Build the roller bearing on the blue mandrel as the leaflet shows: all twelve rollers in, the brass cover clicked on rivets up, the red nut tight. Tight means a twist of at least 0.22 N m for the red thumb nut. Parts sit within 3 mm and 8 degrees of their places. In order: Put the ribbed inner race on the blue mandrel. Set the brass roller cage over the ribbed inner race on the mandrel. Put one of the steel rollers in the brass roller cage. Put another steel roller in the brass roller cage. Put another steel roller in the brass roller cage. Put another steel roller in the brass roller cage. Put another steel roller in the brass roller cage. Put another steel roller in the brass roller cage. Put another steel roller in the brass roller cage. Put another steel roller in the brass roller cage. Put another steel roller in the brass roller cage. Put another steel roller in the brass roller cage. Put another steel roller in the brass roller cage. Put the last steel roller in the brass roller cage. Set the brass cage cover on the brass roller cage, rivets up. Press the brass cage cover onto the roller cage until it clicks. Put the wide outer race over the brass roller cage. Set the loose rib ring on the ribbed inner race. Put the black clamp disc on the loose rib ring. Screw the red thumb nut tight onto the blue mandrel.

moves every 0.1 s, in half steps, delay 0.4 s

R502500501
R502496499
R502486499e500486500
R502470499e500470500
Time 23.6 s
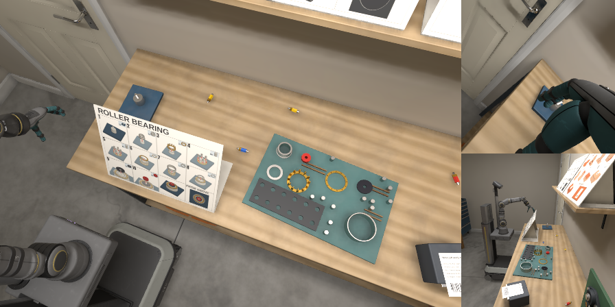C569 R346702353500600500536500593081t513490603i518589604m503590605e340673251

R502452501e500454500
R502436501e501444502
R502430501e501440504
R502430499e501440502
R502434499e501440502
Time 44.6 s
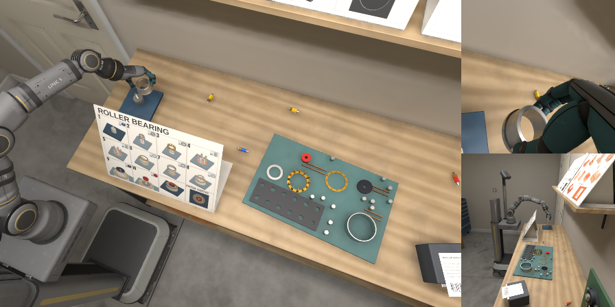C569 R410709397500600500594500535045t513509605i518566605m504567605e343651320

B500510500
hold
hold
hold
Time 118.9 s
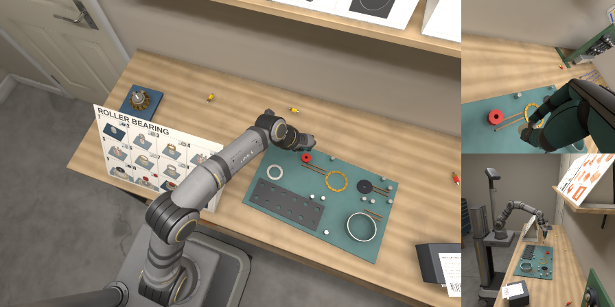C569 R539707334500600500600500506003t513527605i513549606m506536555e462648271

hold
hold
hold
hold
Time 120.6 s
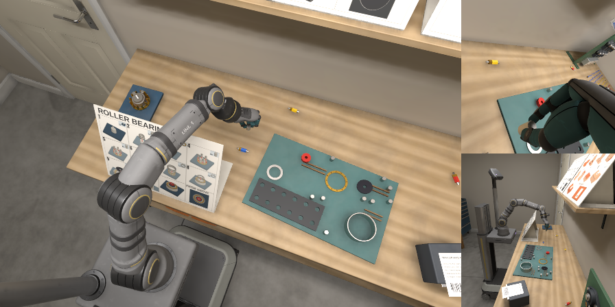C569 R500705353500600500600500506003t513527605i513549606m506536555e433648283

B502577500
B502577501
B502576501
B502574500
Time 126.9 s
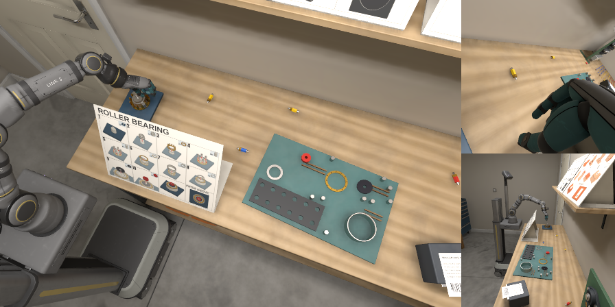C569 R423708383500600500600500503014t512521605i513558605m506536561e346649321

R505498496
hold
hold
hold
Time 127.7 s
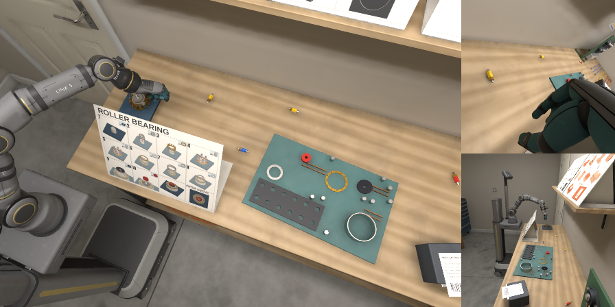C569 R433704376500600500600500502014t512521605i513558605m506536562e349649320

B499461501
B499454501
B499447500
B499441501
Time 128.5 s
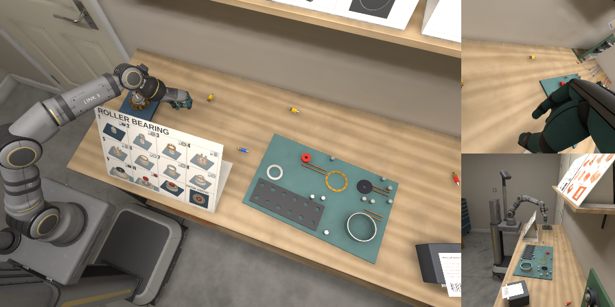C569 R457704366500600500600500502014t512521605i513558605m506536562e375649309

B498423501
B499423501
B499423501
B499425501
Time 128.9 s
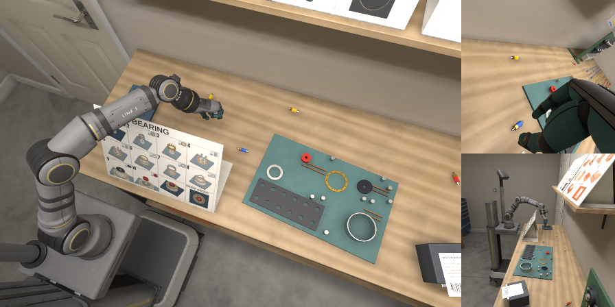C569 R484704356500600500600500502014t512521605i513558605m506536562e401649299

B498428501
B499433501
B499438501
B499443501
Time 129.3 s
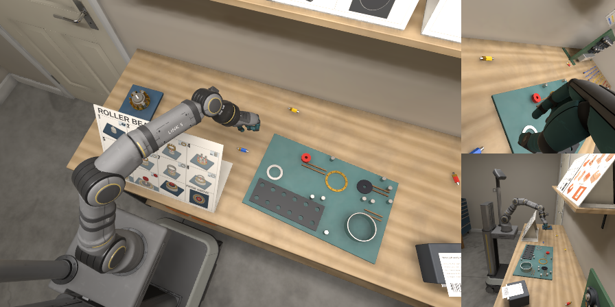C569 R512704345500600500600500503014t512521605i513558605m506536562e429649287

B499450501
B499457501
B499466501
B499474501
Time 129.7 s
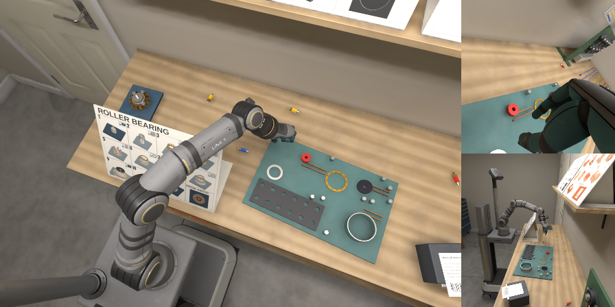C569 R536704335500600500600500503014t512521605i513558605m506536562e453649278

B500483500
hold
hold
hold
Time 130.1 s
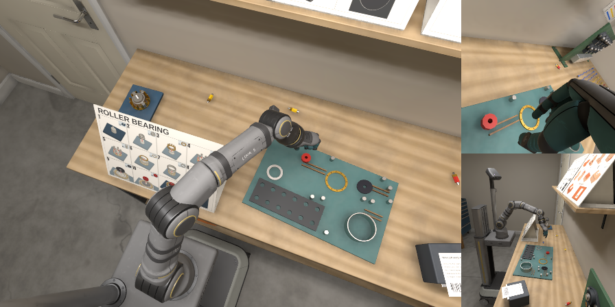C569 R549704330500600500600500503014t512521605i513558605m506536562e466649272

hold
hold
hold
hold
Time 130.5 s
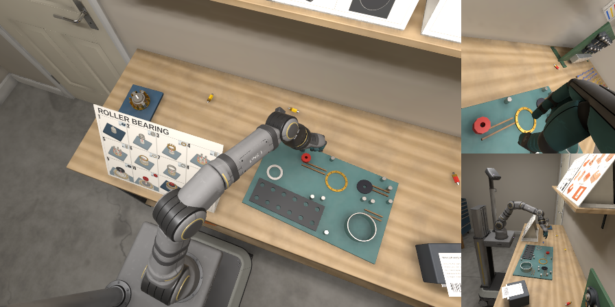C569 R550704330500600500600500503014t512521605i513558605m506536562e468649272

R508510478
R517522452
R530538415
R540552383
R548564358
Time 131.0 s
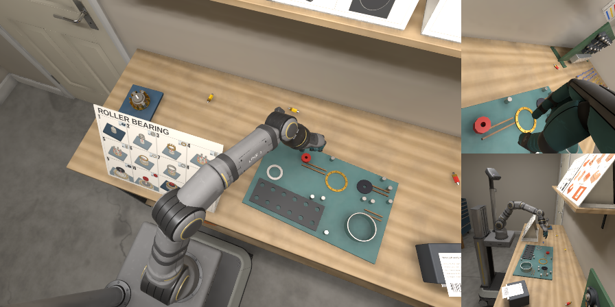C569 R551704329500600500600500503014t512521605i513558605m506536562e468649272

R554570343
R556574336
R555576334
R554574340
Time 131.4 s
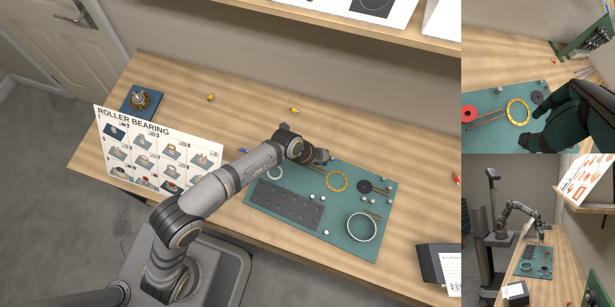C569 R556711315500600500600500503014t512521605i513558605m506536562e468646266

R549568352
R541560380
R528550412
R518536446
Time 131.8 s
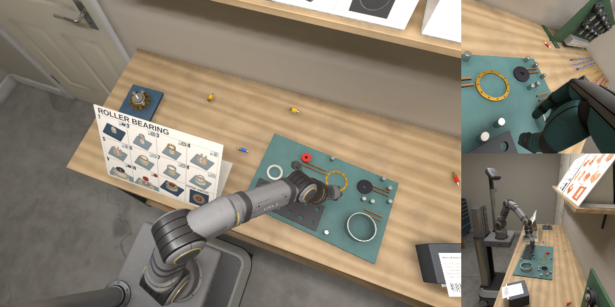C569 R564722290500600500600500503014t512521605i513558605m506536562e471644259

hold
hold
hold
hold
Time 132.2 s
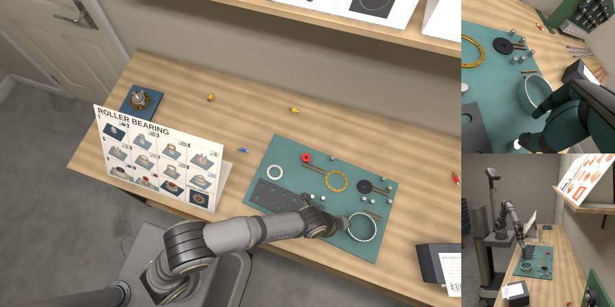C569 R569731274500600500600500503014t512521605i513558605m506536562e476645255

R494518499
R487538497
R485554497
R487558497
R492544499
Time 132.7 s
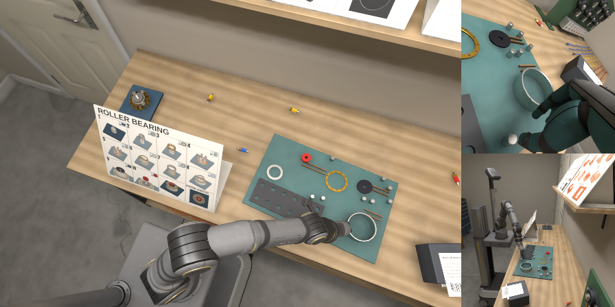C569 R569732273500600500600500503014t512521605i513558605m506536562e477645255

hold
hold
hold
hold
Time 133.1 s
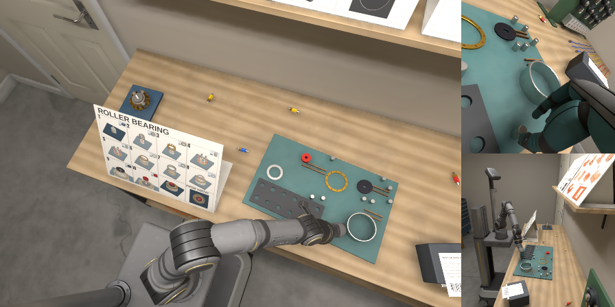C569 R567739272500600500600500503014t512521605i513558605m506536562e479647257

hold
Rt500506500i500494500
hold
Ri500494500
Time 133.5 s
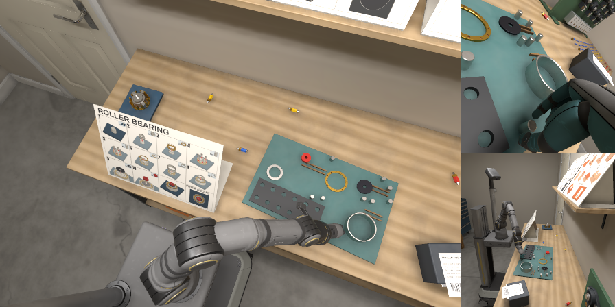C569 R567741272500600500600500503014t512521605i513558605m506536562e479647258

Rt500505500i501494500
Rt500505500i501494500
Rt500501500i500496500
Rt501505498i501495498
Rt501508497i501492497m500500497
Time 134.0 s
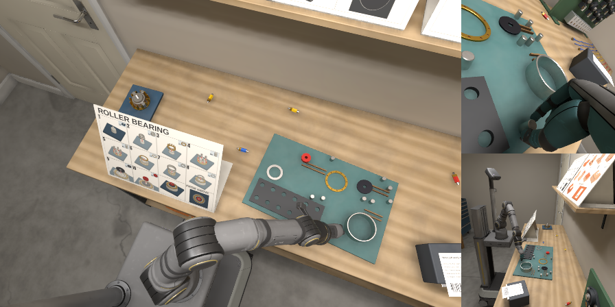C569 R567741272500600500600500503005t513527605i513552606m506536562e479647258

Ri501493497
Rt501509498i501492498
Rm500500497
hold
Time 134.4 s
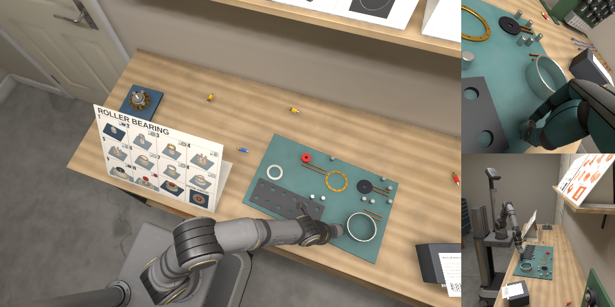C569 R567741272500600500600500503003t513527605i513550606m506537561e479647258

hold
Rm500500497
hold
R500488500
R500468500
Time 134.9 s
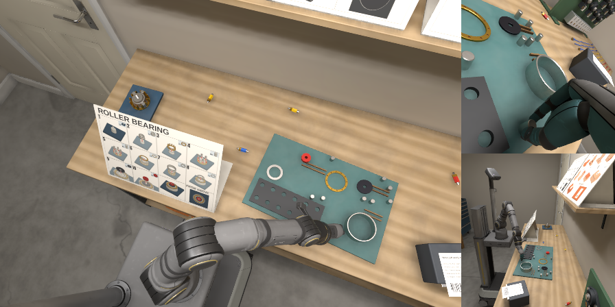C569 R567741272500600500600500503003t513528605i513550606m506537557e479647258

R501434502
R500400503
R490376516
R474366540500502500500
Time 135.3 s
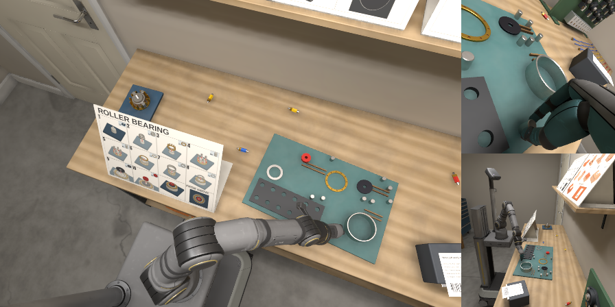C569 R567740272500600500600500503003t513528605i513550606m506537555e478647257

R449382574
R429416606498504501500
R413448627
R406470641498504501500
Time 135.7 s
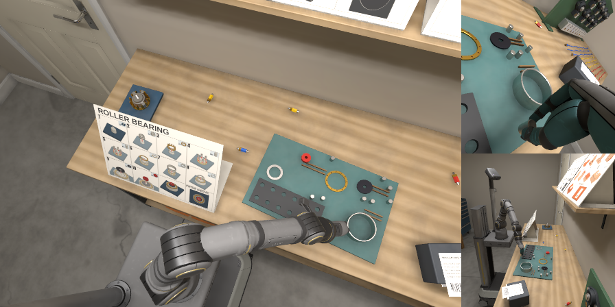C569 R566724274500600500600500503003t513528605i513550606m506537555e471643253

R402480645500504500500
R400482649500504500500
R400484649500504500500
R400484649500504500500
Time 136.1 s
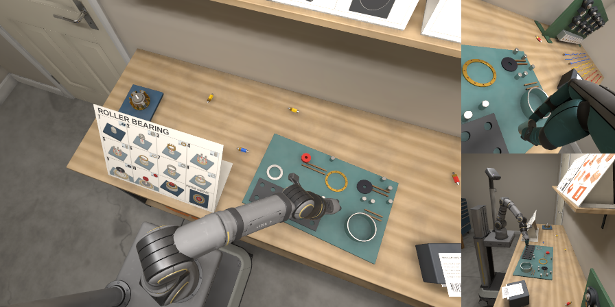C569 R555713291500600500600500501003t513528605i513550606m506537555e463640253

R399486647
R399486647500502500500
R403486643500502500500
R410488633
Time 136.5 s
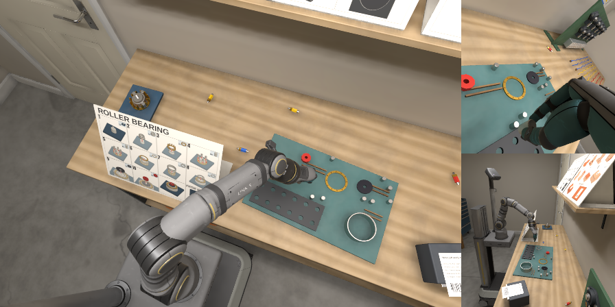C569 R540711313500600500600500499003t513528605i513550606m506537555e460641258

R423490614
R439492590
R458494562
R475496536
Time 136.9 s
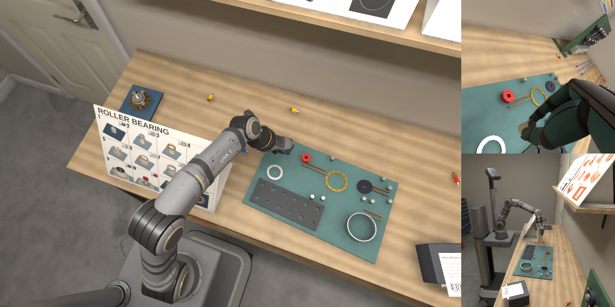C569 R526709335500600499600500498003t513528605i513550606m506537555e459644268

hold
hold
hold
hold
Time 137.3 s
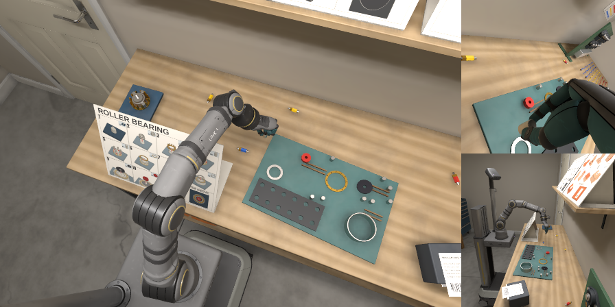C569 R518708347500600499600500498003t513528605i513550606m506537555e458648275

hold
B500502500
B500507500
B500516500
B500526500
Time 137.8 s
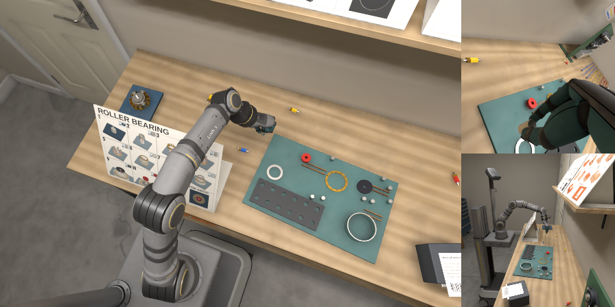C569 R517708347500600500600500498003t513528605i513550606m506537555e458648275

B500535500
B500542500
B500550500
B500557500
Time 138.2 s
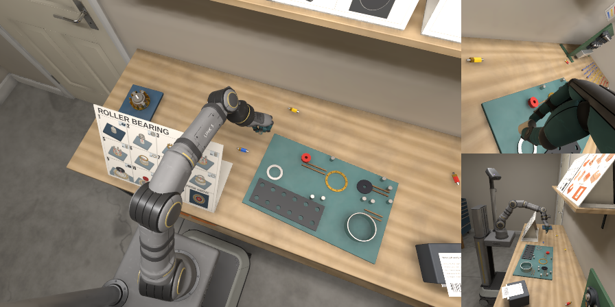C569 R513708349500600500600500498003t513528605i513550606m506537555e453648277

B500563500
B500568500
B501572500
B501575500
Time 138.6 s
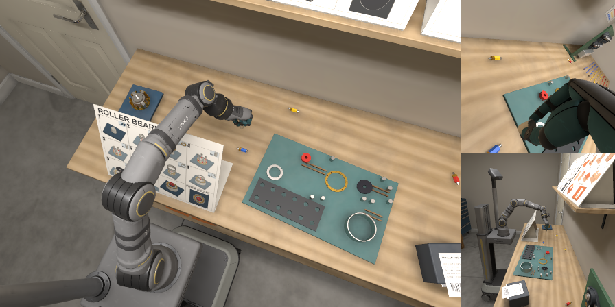C569 R495708356500600500600500498003t513528605i513550606m506537555e435648284

B500576500
B500577500
B500577500
B500576500
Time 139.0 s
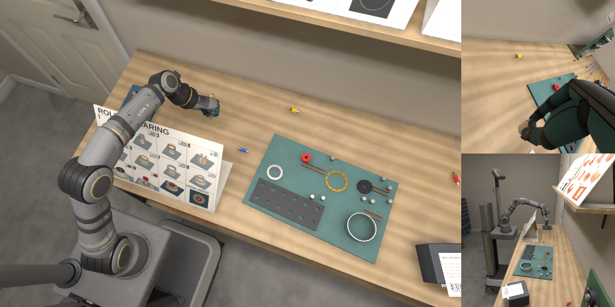C569 R468708366500600500600500498003t513528605i513550606m506537555e409648294

B500573500
B500569500
B500564500
B500558500
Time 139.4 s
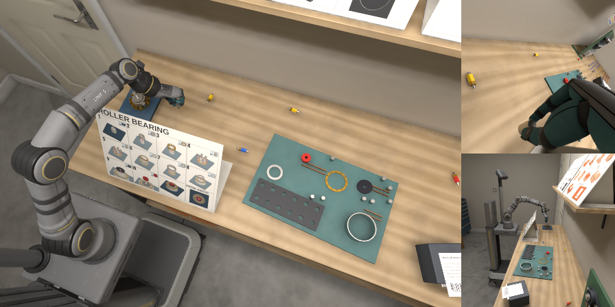C569 R439708377500600500600500498003t513528605i513550606m506537555e380648304

B501551500
B501544500
B500537500
B500528500
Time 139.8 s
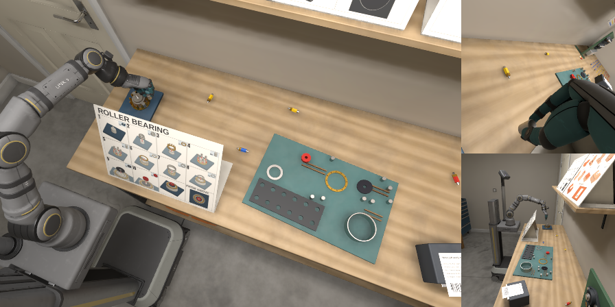C569 R415708386500600500600500498003t513528605i513550606m506537555e356648314

B500519500
B500509500
Ri502491497m500501500
hold
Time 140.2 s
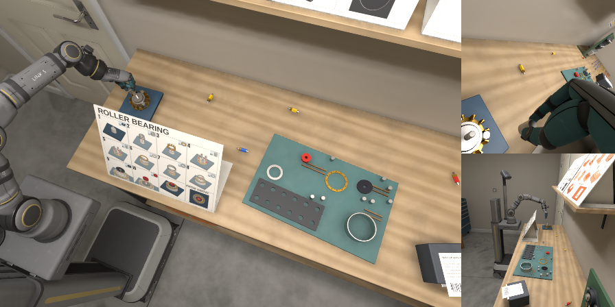C569 R400708391500600500600500498003t513528605i513550606m506537555e341648319

hold
hold
R497520500
R497542500
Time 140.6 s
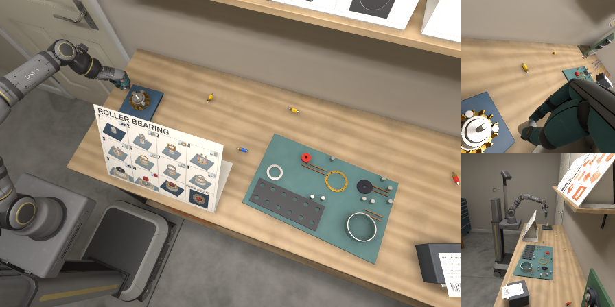C569 R399708392500600500600500498003t513528605i514550606m506537554e339648320

R494562499
R493572501
R492578499
R492580499
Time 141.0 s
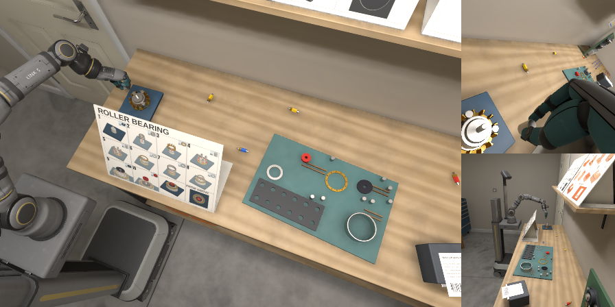C569 R398710392500600500600500498003t513528605i514550606m506538555e339649320

R492574499
R494568499
R494548499
hold
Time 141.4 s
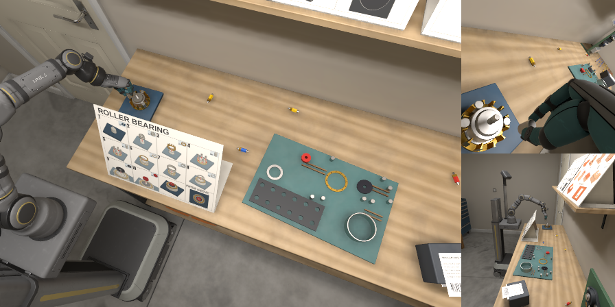C569 R397722392500600499600500498003t513528605i514550606m506538555e338650323

hold
hold
hold
hold
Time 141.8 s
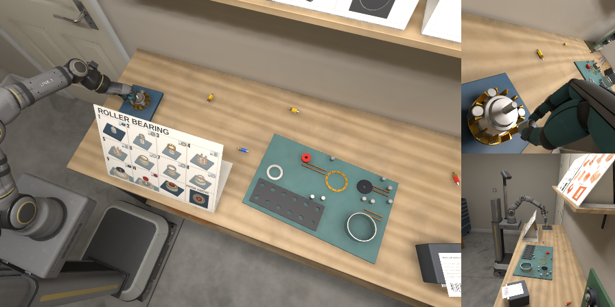C569 R396729392500600500600500498003t513528605i514550606m506538555e338652325

R503506500500500497500
R503512500
R503520500
R501522502500500497500
R501524502t502508497i500492497
R501522502
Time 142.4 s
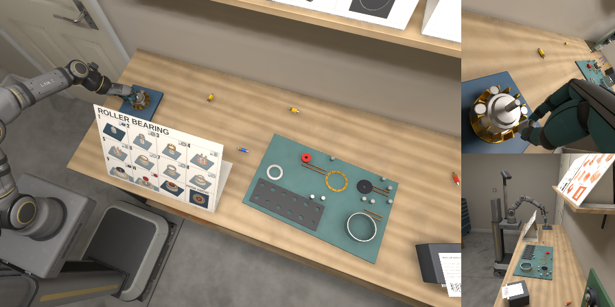C569 R396730392500600500600500498003t513528605i514550606m506538555e338652325

R502516499
R502510499
hold
hold
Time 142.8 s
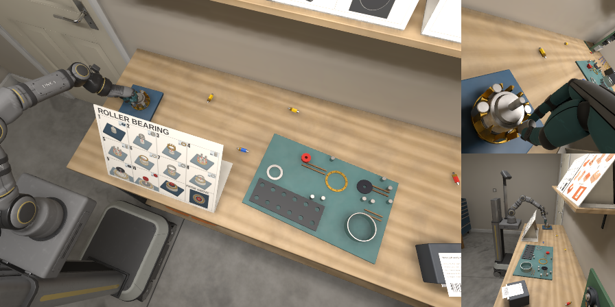C569 R396734392502600500600498498003t513528605i513549606m506538555e338653327

hold
hold
R501498502t501504499i501496499
Rt499500500i500499500
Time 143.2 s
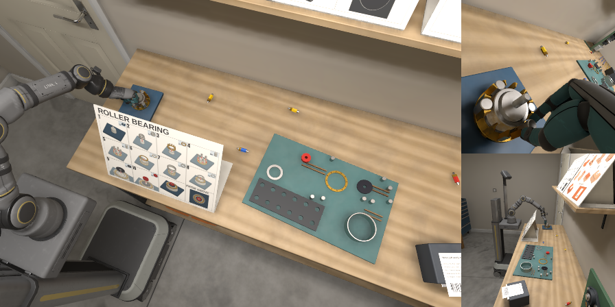C569 R396735392502600500600498498004t513528604i513549606m506538555e338654327

R501496502t500499500i500501500
R500492500t500498500i500502500
R502474499i500502500
R502450499503498500500t500497500i499503500
R512416498507496502500t500495500i499506500m500499502
